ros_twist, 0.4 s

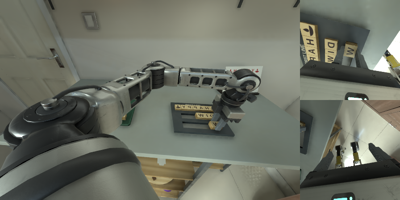R 387 -116 184, 0 0 -100, 0 -100 0, 110. L 501 115 39, -1 1 -100, -68 -73 0, 33. Base. Head 52 37. Camera 94 68 390, 49 63 -61, 79 -62 0

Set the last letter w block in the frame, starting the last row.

right_twist: {linear: {x: 0.000, y: 0.000, z: 0.000}, angular: {x: 0.00, y: 0.00, z: 0.00}}
right_gripper: {position: 0.110}
left_twist: {linear: {x: 0.006, y: -0.005, z: -0.011}, angular: {x: 0.00, y: 0.00, z: 0.00}}
left_gripper: {position: 0.020}
cmd_vel: {linear: {x: 0.000, y: 0.000}, angular: {z: 0.000}}
head: {pan: 0.00, tilt: 0.00}
